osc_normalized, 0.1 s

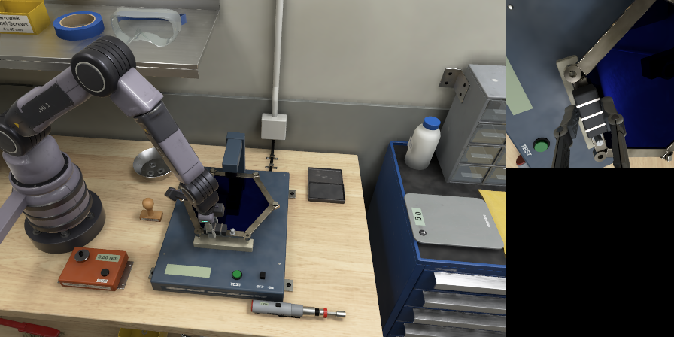R 436 -62 122, 3 24 -97, 0 97 24, 26. Camera 594 -647 887, -7 72 -69, 100 10 0

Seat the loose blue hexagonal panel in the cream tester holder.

[0.000, 0.000, -0.013, 0.000, 0.000, 0.000, 1.00]
